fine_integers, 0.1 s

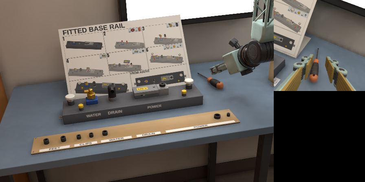R 58 -869 100, 10 -85 -52, -96 -22 17, 43. Base. Camera 604 395 677, -12 -89 -45, -98 17 -6
5810,-86906,9996,18208,-13159,8545,4306,0,0,0

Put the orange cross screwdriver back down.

5816,-87006,13396,18221,-13151,8543,4307,-7,4,-3
